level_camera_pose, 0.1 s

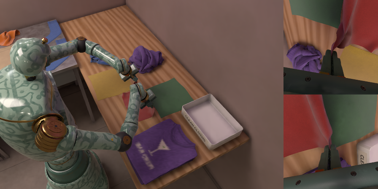R 27 1093 830, 39 90 20, 79 -44 42, 3. L -80 1059 1032, 31 87 38, -83 44 -33, 2. Base. Camera 1984, -3 77 64, 100 3 0
R507773458539590520579456542003 L480765508531587538417544467002 B500500500

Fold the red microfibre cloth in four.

R504773456535592518581461543004 L476765506527589537415540465000
